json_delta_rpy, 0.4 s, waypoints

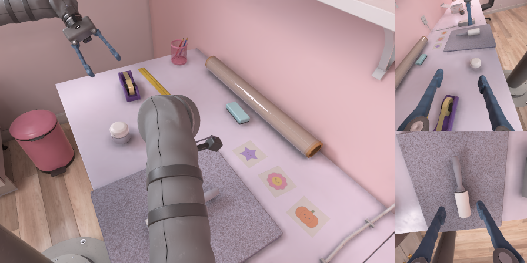R 357 -377 136, 0 0 -100, -38 -92 0, 82. L 579 107 196, -14 -82 -56, -86 38 -35, 92. Camera 152 -559 652, 58 36 -73, 57 -82 5

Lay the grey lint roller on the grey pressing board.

{"done": true}
